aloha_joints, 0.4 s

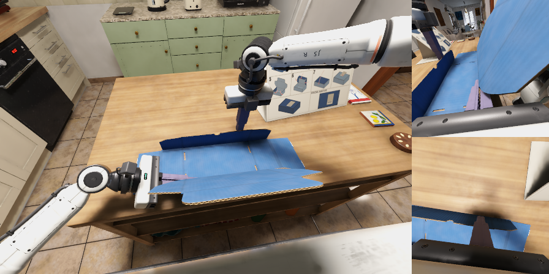R joints 103 34 -116 90 -78 72 52, 506 -189 927, 0 0 -100, -1 -100 0, 0. L joints 14 38 -39 115 90 -55 121, 339 -14 893, -1 -90 -43, -100 1 -1, 2. Torso joints 397. Base. Head -9 52. Camera 144 -11 1359, 62 -9 -78, -15 -99 0
[0.236, 0.672, -0.687, 1.999, 1.562, -0.954, 2.104, 0.02, 1.804, 0.594, -2.027, 1.565, -1.368, 1.252, 0.901, 0.00, 0.397, 0.000, 0.000, 0.000, -0.151, 0.900]

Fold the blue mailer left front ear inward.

[0.227, 0.671, -0.683, 1.992, 1.565, -0.946, 2.099, 0.00, 1.755, 0.630, -2.014, 1.360, -1.349, 1.279, 0.670, 0.00, 0.397, 0.000, 0.000, 0.000, -0.151, 0.898]
